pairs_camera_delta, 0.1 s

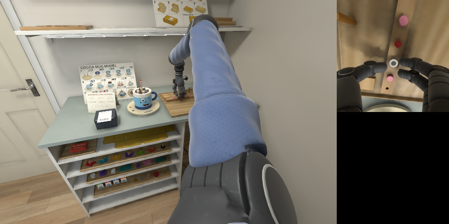R 82 -128 1195, 0 87 50, 44 44 -78, 24, tips 0 -24 158, 15 23 160, -15 22 160. Base. Head -60 32. Camera 560, 0 -85 -53

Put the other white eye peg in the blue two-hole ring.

position x=+1 y=+5 z=+4 rotation rx=+0.2 ry=+0.0 rz=+0.1 grip=+1 thumb thumb_x=+0 thumb_y=+0 thumb_z=+0 index index_x=+0 index_y=+0 index_z=+0 middle middle_x=+0 middle_y=+1 middle_z=+0 | base forward=+0 left=+0 turn_left=+0.0
